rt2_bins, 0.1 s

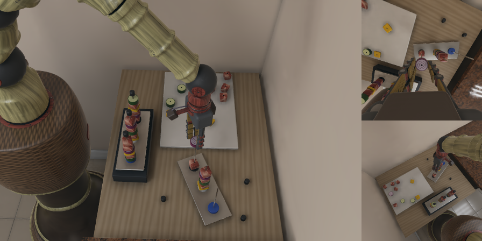R 580 -182 205, 1 0 -100, 22 -97 0, 35. Base. Camera 439 -770 1138, 9 58 -81, 99 -13 1

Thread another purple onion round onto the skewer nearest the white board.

0 128 128 127 128 128 128 190 128 128 128
